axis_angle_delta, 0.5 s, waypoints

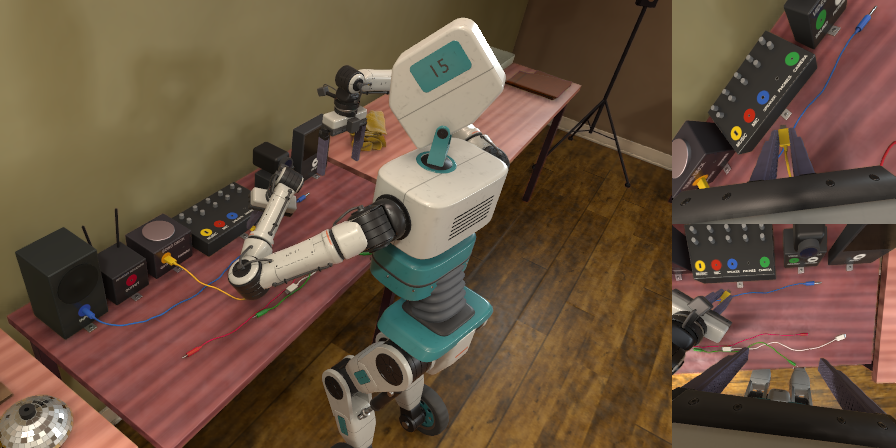R 372 26 298, 0 0 -100, 0 -100 0, 128. L 483 240 93, 48 6 -87, -46 -83 -31, 18. Base. Camera -583 1074 1180, 52 -59 -61, -68 -72 11

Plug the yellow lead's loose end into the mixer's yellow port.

right position: 0.0 0.0 0.0; rotation: 0.68 0.73 0.10 0.1
left position: 6.5 4.1 4.6; rotation: 0.70 0.59 -0.40 34.3; gripper: 0.0
base: 0.0 0.0 0.0
